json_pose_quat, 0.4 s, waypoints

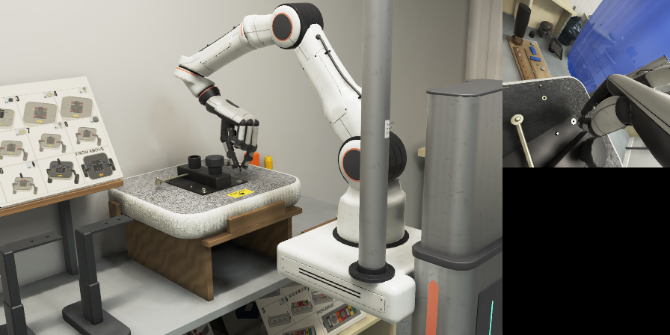R 537 -24 310, -12 13 -98, -84 -54 3, 0, tips 21 52 177, 23 79 178, 9 63 95, -14 59 84, -30 57 76. Base. Camera -693 1026 748, 72 -64 -27, -67 -74 -3
{"arm": {"position": [0.537, -0.024, 0.310], "rotation": [0.029, -0.875, 0.476, 0.082], "gripper": 0.000, "thumb": [0.021, 0.052, 0.177], "index": [0.023, 0.079, 0.178], "middle": [0.009, 0.063, 0.095], "ring": [-0.014, 0.059, 0.084], "little": [-0.030, 0.057, 0.076]}, "base": [0.000, 0.000, 0.000]}

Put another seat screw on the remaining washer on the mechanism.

{"arm": {"position": [0.537, -0.019, 0.302], "rotation": [0.034, -0.876, 0.474, 0.085], "thumb": [0.022, 0.058, 0.175], "index": [0.024, 0.073, 0.177], "ring": [-0.015, 0.060, 0.084]}}
